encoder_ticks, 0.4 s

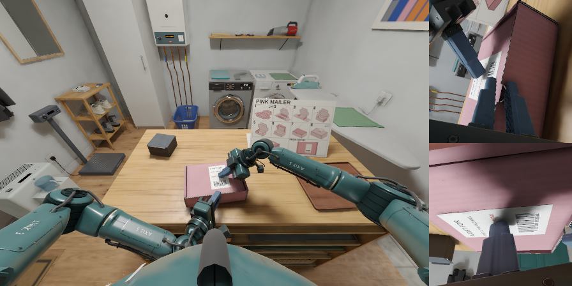R joints 54 34 -69 92 -96 57 -56, 483 -30 90, 7 63 -77, -97 -13 -20, 0. L joints 53 27 -115 116 -40 -75 -154, 394 -11 77, 87 -43 -24, -30 -7 -95, 12. Torso joints 494. Base. Head 0 40. Camera 113 0 572, 77 0 -64, 0 -100 0
2665,2435,1266,3092,958,2701,1411,0,2651,2357,741,3364,1593,1196,295,12,494,0,0,2048,2049,2503

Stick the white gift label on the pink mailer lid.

2659,2491,1267,3192,953,2718,1466,0,2652,2358,742,3354,1605,1200,296,14,493,0,0,2048,2049,2503
